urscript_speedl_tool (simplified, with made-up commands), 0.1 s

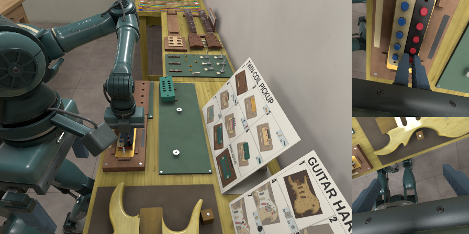R -148 307 177, 0 100 0, -7 0 -100, 110. L -125 557 486, 1 100 0, 100 -1 7, 7. Base. Camera 1471, 3 68 73, 100 -5 0

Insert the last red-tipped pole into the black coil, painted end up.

right: speedl(in_tool([0.000, 0.000, 0.000, 0.00, 0.00, 0.00]), a=5)
right: rq_move(0)
left: speedl(in_tool([0.000, 0.000, 0.000, 0.00, 0.00, 0.00]), a=5)
left: rq_move(203)
set_base([0.000, 0.000, 0.00])
